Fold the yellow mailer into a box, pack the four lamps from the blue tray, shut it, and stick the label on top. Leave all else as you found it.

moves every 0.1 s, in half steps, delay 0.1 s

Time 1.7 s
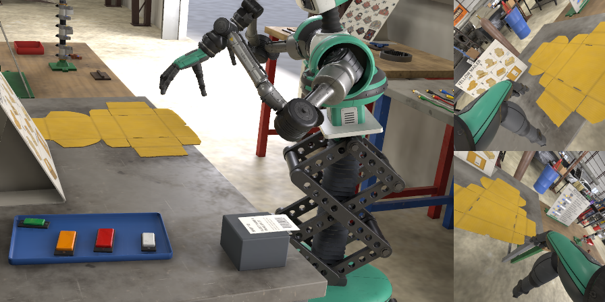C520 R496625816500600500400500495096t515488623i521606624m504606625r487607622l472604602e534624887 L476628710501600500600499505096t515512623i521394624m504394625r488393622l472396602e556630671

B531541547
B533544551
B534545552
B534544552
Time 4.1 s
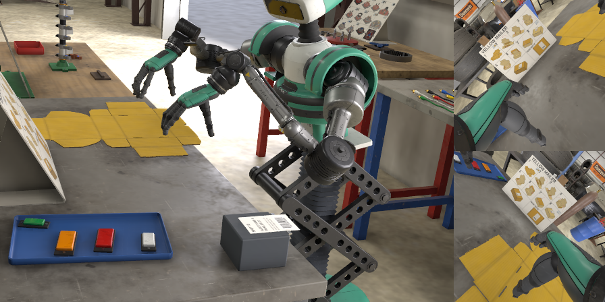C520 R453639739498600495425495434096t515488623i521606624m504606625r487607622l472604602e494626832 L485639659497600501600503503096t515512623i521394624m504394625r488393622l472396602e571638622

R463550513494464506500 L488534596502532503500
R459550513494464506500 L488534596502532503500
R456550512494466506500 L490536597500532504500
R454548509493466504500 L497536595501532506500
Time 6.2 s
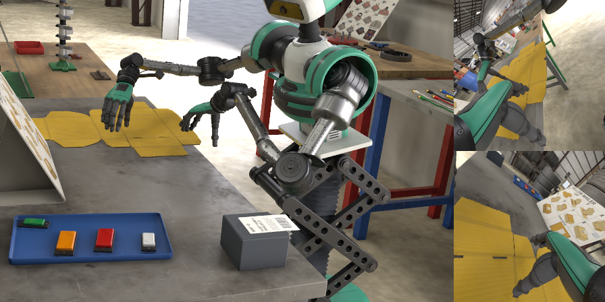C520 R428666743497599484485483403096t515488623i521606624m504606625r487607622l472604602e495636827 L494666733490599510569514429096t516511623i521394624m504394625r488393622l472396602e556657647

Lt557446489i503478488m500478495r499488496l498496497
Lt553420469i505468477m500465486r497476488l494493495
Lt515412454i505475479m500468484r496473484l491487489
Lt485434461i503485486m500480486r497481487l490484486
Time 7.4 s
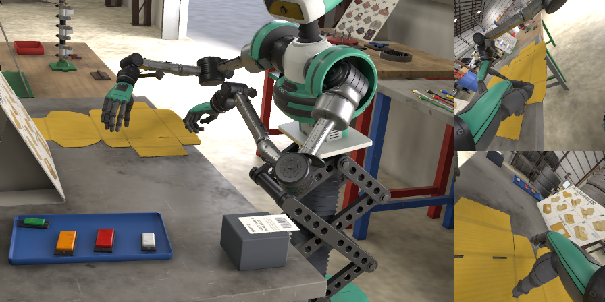C520 R428666743497599484485483403096t515488623i521606624m504606625r487607622l472604602e495636827 L494666733490599510569514429000t536418594i529390622m505460573r490464573l476463574e556657647

Lt497503500i500500499m500500493l503500481
Lt499500499i500498498m500499495r500499494l501499493
Rt505503501i500503499 Lt500500499i501497498
Rt534524502i501513494m500508499r500503499 Lt500501500i501497498m500500498
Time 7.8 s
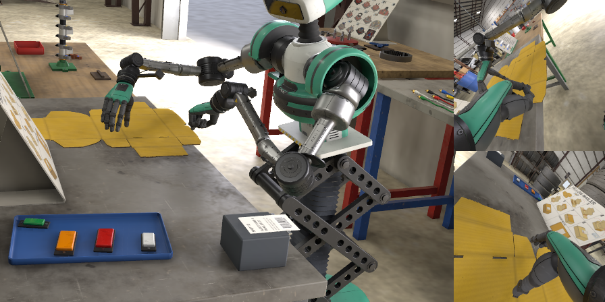C520 R428666743497599484485483403096t516488623i521606624m504606625r487607622l472604602e495636827 L494666733490599510569514429000t533420594i528394624m505460564r490463560l478462554e556657647

Rt557554489i503522488m500522495r499512496l498504497 Li501497498
Rt553580469i505532477m500535486r497525488l494507495 Lt500501500i500496498
Rt515588454i504525479m500532484r496528484l491513489 Lt500501500i500496497
Rt485566461i503515486m500520486r497519486l490516486 Li500496497
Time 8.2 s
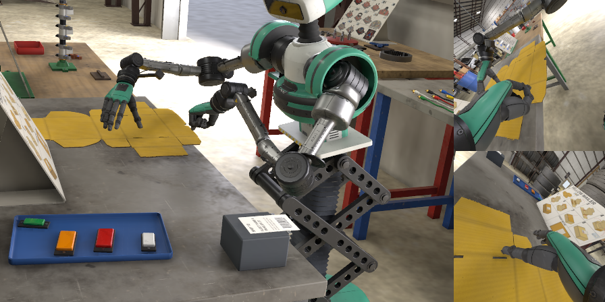C520 R428666743497599484485483403057t580567597i525637604m504641613r485631611l467609599e495636827 L494666733490599510569514429000t533422595i528394624m505460564r490463559l478462554e556657647

Rm501510491r498510491l494511489 Li501496497
Rt487512493i501501499m501503496 Li501496497
Rt496498505i501496504m500482512r500492506l499501499 Li501496497
Rt493489513i502487512m500425517r502452520l502478512 Li500496497
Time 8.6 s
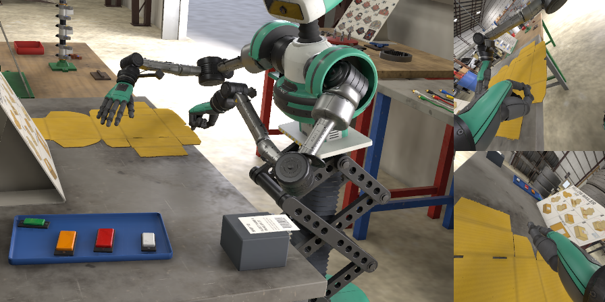C520 R428666743497599484485483403026t558601577i527640602m505645609r483638604l462618591e495636827 L494666733490599510569514429000t533422595i528394624m505460564r490463559l478462554e556657647

Rt485483516i503481515m501395480r506408498l510436507 Li500496497
Rt478483512i502476515m501417445r507411452l516421475 Li500496497
Rt482487508m501465444r504449438l512446454 Li501496497
Rt490494501i499489505l507483458 Li501496497
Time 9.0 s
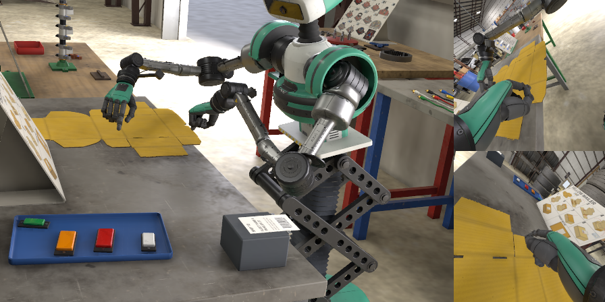C520 R428666743497599484485483403000t536582594i529614620m505540572r490537572l476537574e495636827 L494666733490599510569514429000t533422595i528394624m505460564r490463559l478462554e556657647

Rm500500492r500501487l503500481 Li501496497
Rt499498501r500500497l501501493 Li500496497
R500514500t500498501 L495512499i500496497
R498540501r500500499 L483536494500496500500i500496497
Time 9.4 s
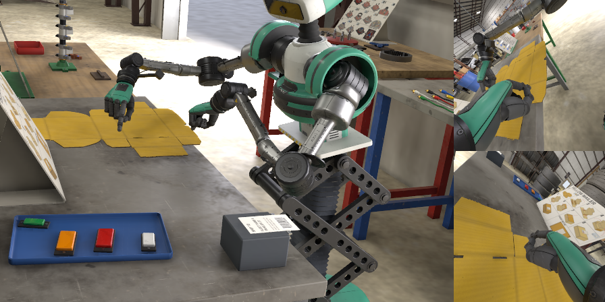C520 R428667743497599484485483403000t533579595i529610622m505540564r490537559l478538554e495636826 L493667733490599510569514429000t533422595i528394624m505460564r490463559l478462554e556658647

R497554502500502500500 L477552493i501496497
R497546502 L483548494501496502500i501496497
R500536500t500500499 L493540497i501496497
R502532499 L499534498
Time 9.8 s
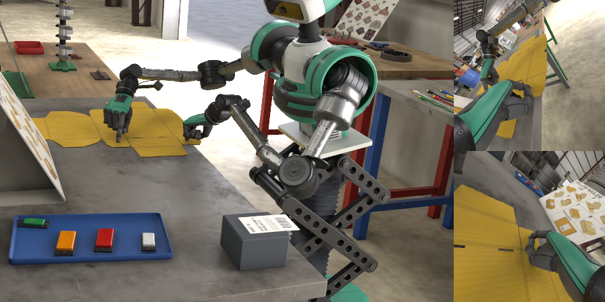C520 R428676744497598483484483403000t533578595i529611621m505540564r490538559l478538554e496639826 L490676732489599510571515431000t533422595i529393624m505460564r490463559l478462554e560660647

R500532500 L501532497i500497497
R500530500 L497530499
R499526498i501495502 Li501501498
Li501505501
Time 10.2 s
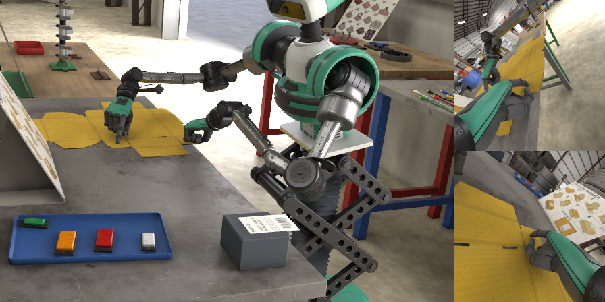C520 R428678744496598480484480403000t533578594i529617618m505540564r490538559l478538554e497640826 L490678732487598513571518432000t533422595i529385618m505460564r490463559l478462554e563660646

R500520500508500498500 Li501503501
R493520511i499490504 L494514501494498494500i500505502
R477516535508504498500i499488505 L485512507494494494500i500506502
R464514540506508499500i498486506 L474512492494492494500i500506503
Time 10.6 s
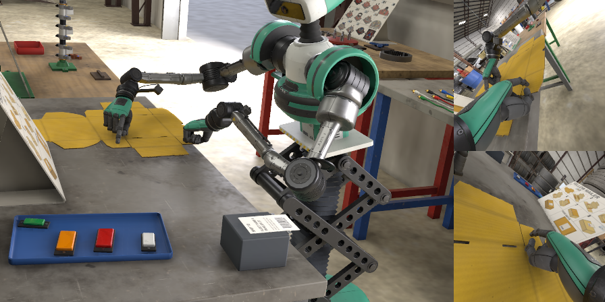C520 R426678746497598480483479404000t533578594i531619617m505540564r490538559l478538554e497640826 L489678732487598513572519433000t533422595i530384617m505460564r490463559l478462554e562661647

R458514527506510499500i497484506 L468512458494496494500i499508504
R460516510506512499500i496484506 L464510428
R463516504504512500500i496483506 L461510416i496511505
R465518507504512500500i497483506 L456510419495496496500i495511505
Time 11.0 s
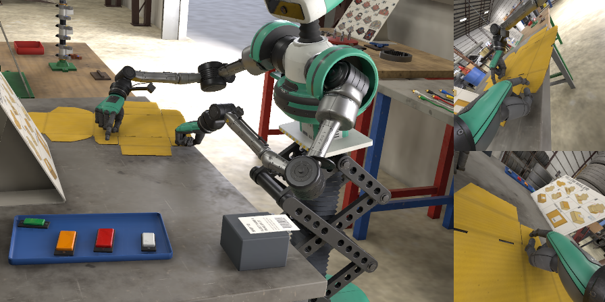C520 R418678749495597478475477406000t533578594i530616618m505540564r490538559l478538554e496640823 L482678721487598513573518434000t533422595i533383617m505460564r490463559l478462554e563657642

R463518515507512500500i497482506 L450510425496492498500i495512506
R462518525507510500500i497482506 L443512432496488498500i494512506
R462520534506508499500i497481506 L438514435496484498500i494512505
R467520543506506499500i498484506 L433514442496480498500i494513505
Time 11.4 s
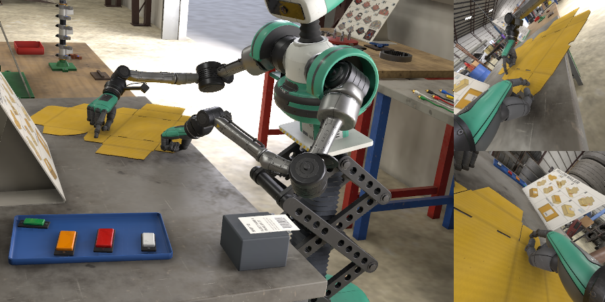C520 R410678753493597477469476408000t533578594i528614619m505540564r490538559l478538554e494640821 L471678707485598513577520439000t533422595i531385619m505460564r490463559l478462554e563654638

R472520550i499483506 L426516451497478499500i494514505
R479520559i499483506 L421518461497476499500i494514505
R489520567510498497500i498480506e499484517 L418518472499472498500i495514505
R501520576510492497500i498479506 L416520488497470499500i496514505
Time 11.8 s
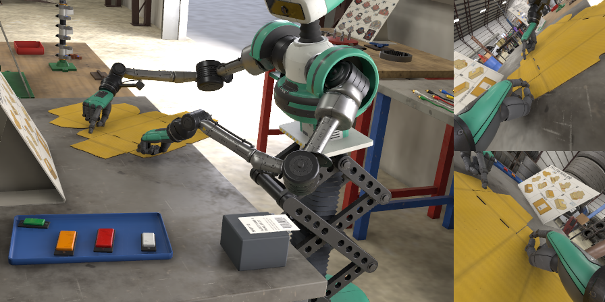C520 R406678764492597477468476409000t533578594i529614620m505540564r490538559l478538554e494638823 L455678699480597512585524453000t533422595i528389621m505460564r490463559l478462554e557654642

R515520580511488496500 L418520503497470499500i497514505
R528520579511482496500i498478506 L422522519497472499500i497514505
R543520575514478496500 L429522529497474499500
R553518561514476496500i499477506 L431524537496474498500
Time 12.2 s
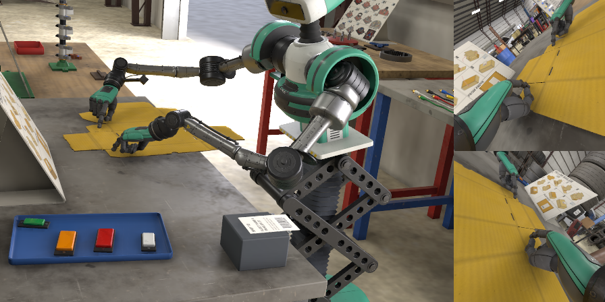C520 R412677780494597478479478405000t533578594i528613620m505540564r490538559l478538554e497635830 L439679703474596510591528470000t533422595i528391622m505460564r490463559l478462554e547655653

R559518539514476496500 L427524537496472498500i498512503
R564520517514474496500i500477506 L427526541496472498500
R570520500516472495500i501478505 L433526547496474498500
R575522485516472495500 L448526552498480497500i498509503e454474567
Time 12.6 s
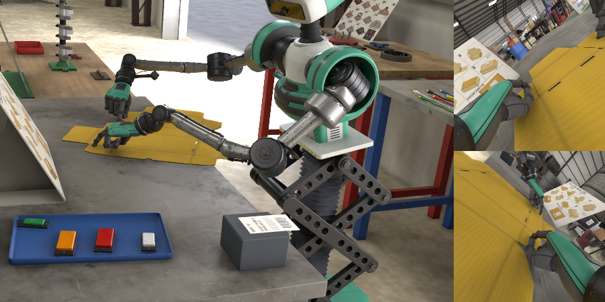C520 R425676784497598482495481402000t533578594i525609622m505540564r490538559l478538554e503633838 L424679712469595505594532487000t533422595i527394623m505460564r490463559l478462554e536653669

R577524473516472495500 L464526552497484495500i500508502e460470550
R574524460515474498500 L479524543496490493500i501508502e468474533
R570526449515476498500i503482504e510490513 L492522530i501508502e483482517
R568528443515478498500 L508520516498500492500e492488498
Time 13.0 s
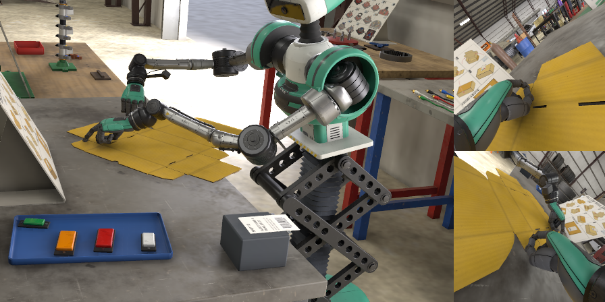C520 R439675776500599484511485402000t533578594i523604623m505540564r490538559l478538554e507630843 L419680721467594503594533494000t533422595i526391622m505460564r490463559l478462554e531649675

R566528439515480498500i506485503 L518520503497504490500i502509503e499496479
R568530438513486499500i507486503 L528518488498510489500e510504466
R571532439513490499500i506487503 L537516473498514489500i501511504
R577534442i506492502 L547514458497516488500
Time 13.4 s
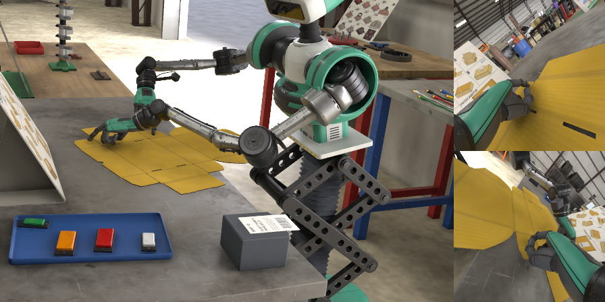C520 R452674763501599485518485403000t533578594i526599624m505540564r490538559l478538554e508630844 L425680720468595505594532487000t533422595i530388621m505460564r490463559l478462554e534650668

R581534440i507494501 L557514440497518488500i498513504
R567534453i507496501 L548514443497516488500i497513504
R539532476i507497501 L524514467i496513504
Ri506497501 Li496514504
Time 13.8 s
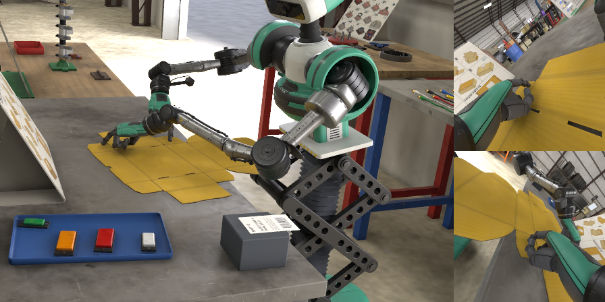C520 R463675754502599486518486403000t533578594i529603624m505540564r490538559l478538554e510630845 L435679712472596507593529477000t533422595i532389621m505460564r490463559l478462554e541652656

R510530501i506498500
Li495513504
R496522489513498502500i505496501 L483520487497494495500
R466514471i504497501 L456522477497488495500i495513504
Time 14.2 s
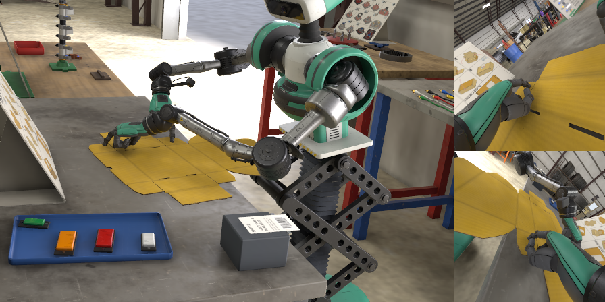C520 R462675753503599486518486403000t533578594i533607622m505540564r490538559l478538554e509631844 L433679712471595508593530478000t533422595i531392622m505460564r490463559l478462554e540651656

R478510467511498503500i503497501 L462524488
R525510476 L506524522497498490500i494510503
R551510488508496502500i500497501 L532524537497502490500i495508503
R536510497i500498501 L524524525497502490500i498508503
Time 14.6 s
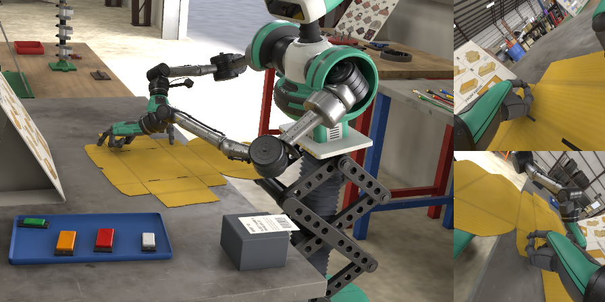C520 R465675748502599489519489403000t533578594i534608622m505540564r490538559l478538554e507633841 L432679714470595507593531480000t533422595i525392622m505460564r490463559l478462554e539652659

R513510502i499497501 Li499509503
Ri499498501 L501520502i500510503
Ri499498501
R501486502i499498501 L501496502i502510503e486486497
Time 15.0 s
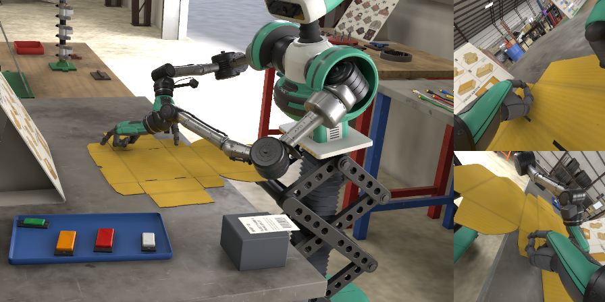C520 R466675748502599490520489403000t533578594i531609622m505540564r490538559l478538554e508633842 L433679715471595507593530479000t533422595i523390621m505460564r490463559l478462554e539652659

R501442502i498498501 L501450502
R500428500i498499500 L500434500i503509503
R501458502i498502499 L501454502i504497499
R503488501 Li503492498
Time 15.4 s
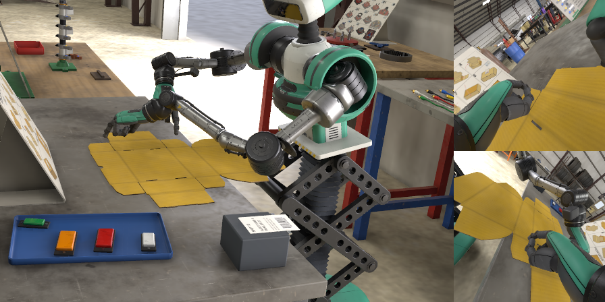C520 R466665748501600491520491402000t533578594i529607622m505540564r490538559l478538554e506630842 L434670715474596506594527479000t533422595i527399624m505460564r490463559l478462554e536648658

R500500500i500502499 Li502492497
hold
Li500498499
hold
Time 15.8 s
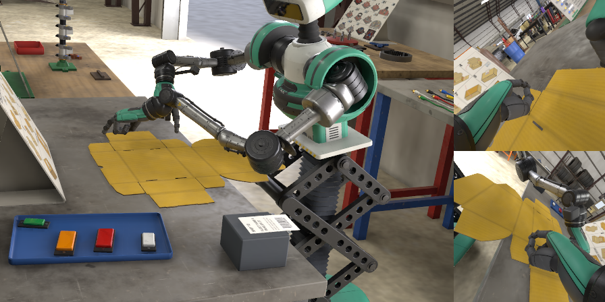C520 R466664748502600492520491402000t533578594i529609621m505540564r490538559l478538554e506630842 L433670715474596506594526479000t533422595i529390621m505460564r490463559l478462554e536648658

R501502497 L501500497
hold
hold
L500502500
hold
